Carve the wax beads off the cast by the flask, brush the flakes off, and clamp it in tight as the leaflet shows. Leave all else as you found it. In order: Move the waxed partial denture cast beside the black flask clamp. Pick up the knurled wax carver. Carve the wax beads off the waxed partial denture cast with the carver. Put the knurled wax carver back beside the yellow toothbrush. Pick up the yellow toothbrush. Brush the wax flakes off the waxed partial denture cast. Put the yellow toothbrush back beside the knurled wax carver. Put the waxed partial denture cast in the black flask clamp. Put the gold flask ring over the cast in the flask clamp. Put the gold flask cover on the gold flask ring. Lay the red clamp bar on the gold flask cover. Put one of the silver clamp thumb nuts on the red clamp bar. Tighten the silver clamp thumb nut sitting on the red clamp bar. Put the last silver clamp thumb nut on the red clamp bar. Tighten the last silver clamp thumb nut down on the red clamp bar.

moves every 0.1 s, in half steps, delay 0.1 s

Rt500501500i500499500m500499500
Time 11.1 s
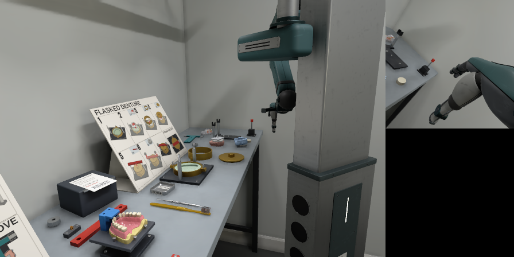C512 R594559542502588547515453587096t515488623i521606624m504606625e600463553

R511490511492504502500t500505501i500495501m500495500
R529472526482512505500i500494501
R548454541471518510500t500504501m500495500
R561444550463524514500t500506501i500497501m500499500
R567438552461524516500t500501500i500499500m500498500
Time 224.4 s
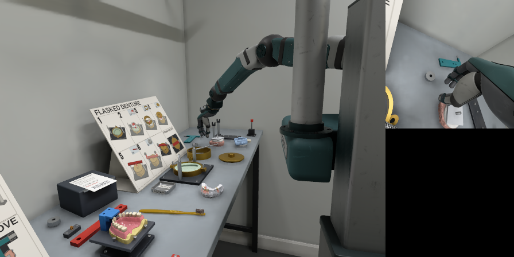C512 R514572550504600502452500588026t515527625i521567625m504568625e564483453

hold
R494500474500500502500t500503500i500497500m500498500
R485500447498500504500t500506499m500499500
R478498427498498504500t501517495i499490497m500495498
R477500421498498504500t500506499i500496499m500498500
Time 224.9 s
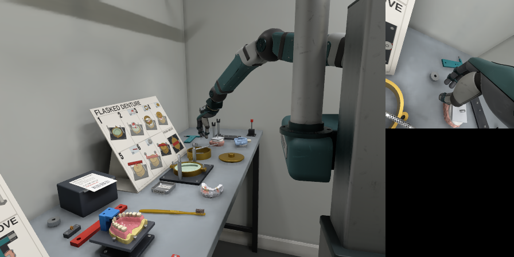C512 R512572543502600502452500588019t515531624i521564625m504566625e562474450

R477500419496498504500t501511497i500492498m500495499
R477500419496498504500t500496502i500502501m500501501
R476502423498498504500t499492502i500505502m500500501
R478506431498496504500i500506502
R486514457
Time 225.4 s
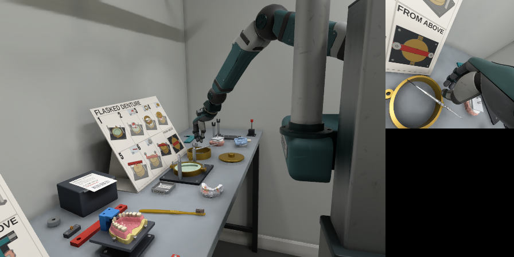C512 R506573522498600500450499586014t515534624i521562625m504564625e559462442

R493522482
R496526496498500500500t500499500
R498520500
R500516500
R502516498
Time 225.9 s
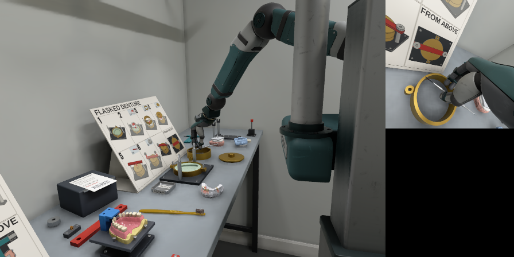C512 R504578518498600499449500586018t515531624i521563626m504563625e558465443

R500510500
hold
hold
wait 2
R500500502t500504500i500494500m500495500
hold
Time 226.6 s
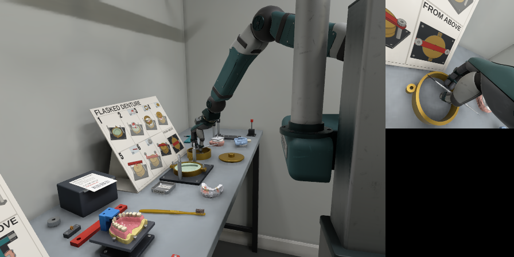C512 R504580518498600499449500586017t515531624i521563626m504563626e557466443

Ri500493500m500494500
Rt500504500i500493499m500494499
Ri500493500m500494500
Rt500504500m500495500
Rt500501500i500498499m500500499
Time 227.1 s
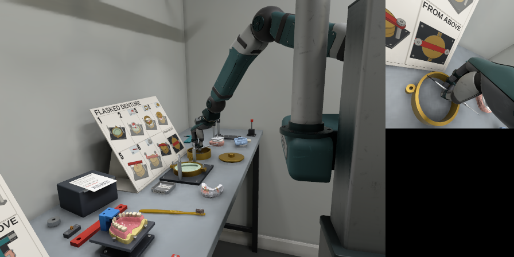C512 R504580518498600499449500586003t515536624i521554626m504554626e557466443

Rt501505498i499496498m500500499
Rt501508497i499496497m500499499
Rt501509497i500499498
Rt501510497i500497498m500496499
Rt501506499i500496499
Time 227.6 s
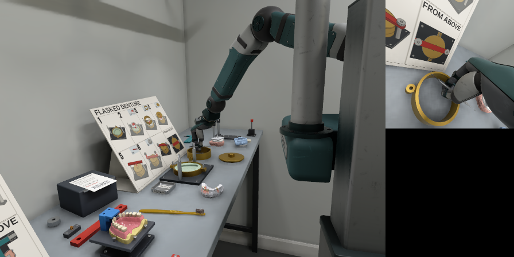C512 R504580518498600499449500586000t515540623i521551624m504553625e557466443

hold
Rt500500501i500499500m500499501
Rt500502501
hold
R500500496498504504500t501503499i500497499
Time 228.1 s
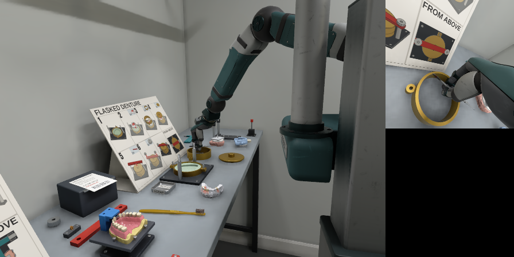C512 R504580518498600499449500586000t515540624i521551626m504550625e557466443

R500502494498510506500t501507497i499494498m500497498
R498504492498512508500t501507497i499493498
R498504492495512510500
R498502492495512510500
R500502492495512510500i500493498
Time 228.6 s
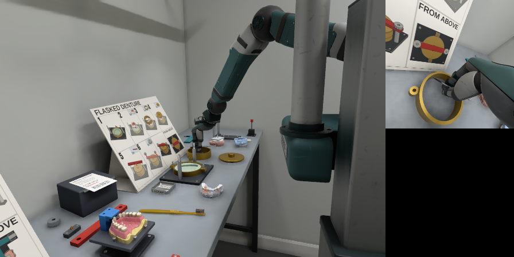C512 R503580516491600496457499590000t514541624i521550626m504549624e557465443

R500504492495512510500
R498504492495512510500
R498504492495512510500t501507498i499496498m500498500
R500504492496510508500
R500502492498508508500
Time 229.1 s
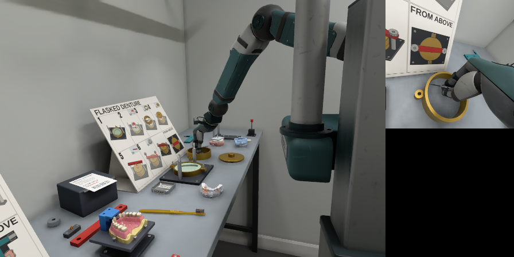C512 R503581514482598494468500595000t514540624i521548625m504548625e557465442

R498500496498506506500i500496499
R500500498
Rt502509497
Ri499495498
R500500500
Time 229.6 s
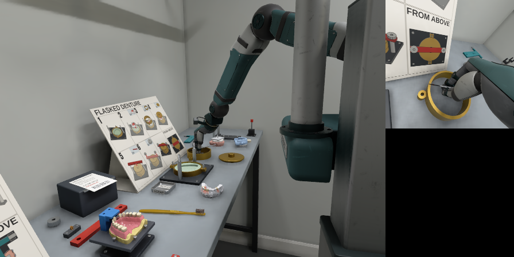C512 R503582513479597493471500596000t514541624i522549625m504548625e557464442

hold
R498500502i499494498
R496500506i499496498m500499499
R496502508i499494498m500498499
R495502510
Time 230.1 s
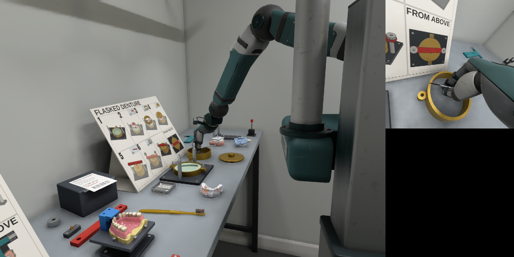C512 R502582514479597493471500596000t514541624i521549625m504548625e557465443

R495502510
R495500510
R496500508
R496500508
R496500508
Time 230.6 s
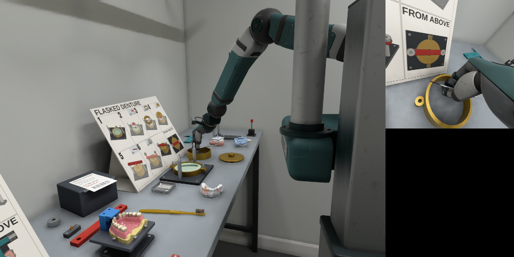C512 R501582517479598493471500596000t514541624i521549625m504548625e556467443

R496502508
hold
R498500502
hold
hold
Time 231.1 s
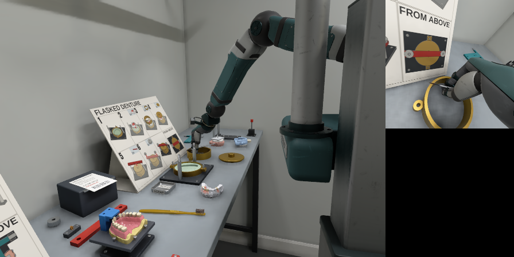C512 R500582518479598493471500596000t514541624i521549625m504548625e556469444

R504500496500504504500
R506502492500506506500
R509502490500506506500
R509502490498506504500
R507500490498506504500
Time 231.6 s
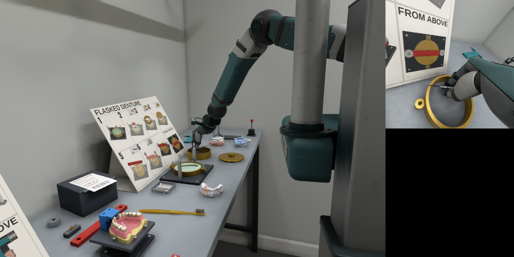C512 R501583516475597494475500597000t514541624i521549625m504548625e557467443

R507500490498506504500
R504500494500504504500
hold
hold
hold
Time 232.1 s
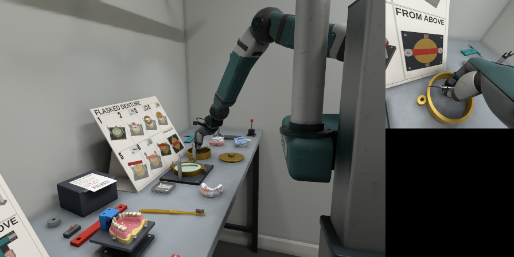C512 R502583515472596494478500598000t514541624i521549625m504548625e557466443

Rt501504499i500497499m500499500
Rt499500500i500501500m500499500
Rt500498500i500502501m500502500
Rt500496500i500507502m500505500
Rt501491500i500514500m499513500
Rt501493500i500510499m500513500
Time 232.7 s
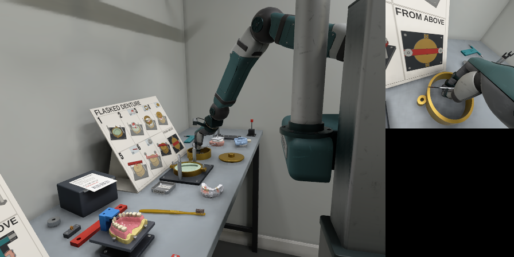C512 R502583515472596494478500598000t514537624i521553626m504551625e557466443

Rt501495500i500510499
Ri500505500
hold
hold
hold
hold
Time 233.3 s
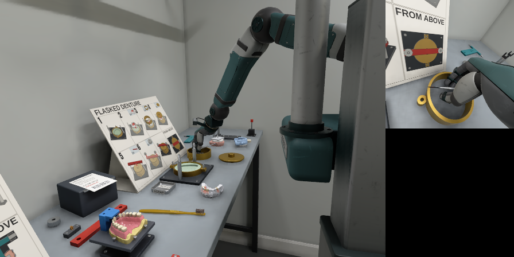C512 R502583515472596494478500598018t515531624i521563625m504563625e557466443

R498500502502494496500
R498498502503488490500t500497500i500503500m501503500
R498496500505480484500
R498494500507476482500m500504501
R500492500507474482500m500504501
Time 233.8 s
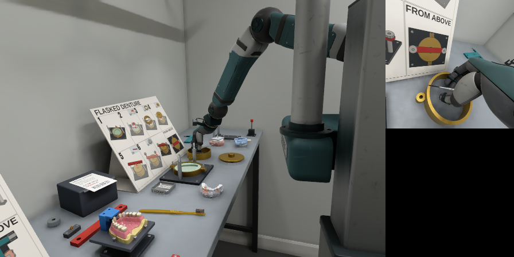C512 R502583515483598495466499594022t515528624i521566625m504565625e557466443

R502490498507476482500
R502484498505482486500
R502476498502488492500
R502464500500496498500m500499500
R502456500498504502500
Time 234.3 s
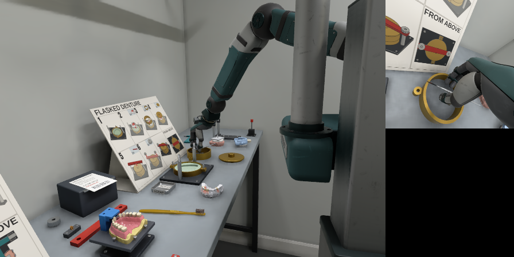C512 R503577515494600497453500588024t515528624i521566625m504568626e557462441

R502456502498506504500
R502464502498504502500
R502478500
hold
hold
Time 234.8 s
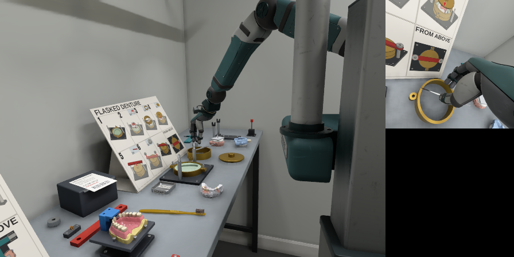C512 R503570515492600496456500590024t515528624i521566625m504567625e559458439

hold
R511500487500502502500
R520500473
R522498469500500500500
R517500475
R511500487
